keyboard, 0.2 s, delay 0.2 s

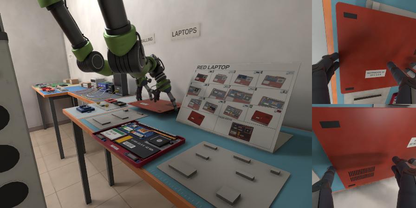R 43 231 945, 8 93 37, -69 -21 69, 126, tips 0 -76 145, 12 73 146, -12 73 146. L -82 232 1099, 14 98 -15, 64 -20 -74, 111, tips 0 64 145, 12 -65 147, -12 -64 146. Base. Camera 1089, -1 24 97, 100 5 0

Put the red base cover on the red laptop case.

R> a23 r1 s34 x10 thumb 0 1 0 L> a23 r1 s34 q1 x16 index 0 1 -1 middle 0 1 1
